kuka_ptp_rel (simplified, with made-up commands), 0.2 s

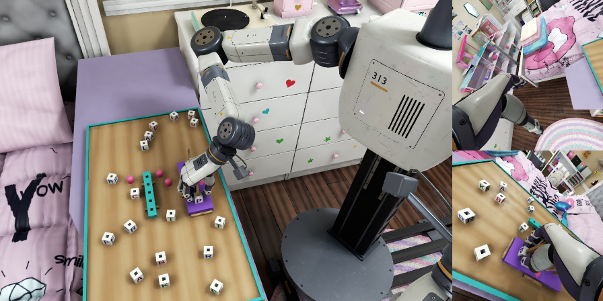R joints 62 61 -86 126 28 -84 95, 480 -260 795, 1 -1 -100, 92 -40 2, 19, tips 15 30 124, 21 64 125, 3 63 125, -12 58 122, -28 60 109. L joints 85 50 -54 105 65 -98 46, 575 244 1093, 0 0 -100, -100 0 0, 96, tips 15 12 123, 21 -106 124, 4 -106 125, -13 -107 122, -28 -104 102. Torso joints 629. Base. Camera 779 212 1546, -45 -53 -72, -77 64 1

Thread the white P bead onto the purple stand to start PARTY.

R: PTP_REL {A1 0.24, A2 0.09, A3 0.22, A4 0.20, A5 0.37, A6 -0.23, A7 -0.18}
R: GRIP(24.9)
R: SET_thumb({thumb_x -0.1, thumb_y -3.9, thumb_z 0.2})
R: SET_index({index_x 0.0, index_y 5.4, index_z 0.1})
R: SET_middle({middle_x -0.1, middle_y 6.1, middle_z 0.1})
R: SET_ring({ring_x 0.0, ring_y 4.7, ring_z 0.0})
R: SET_little({little_x -0.1, little_y 4.7, little_z 0.0})
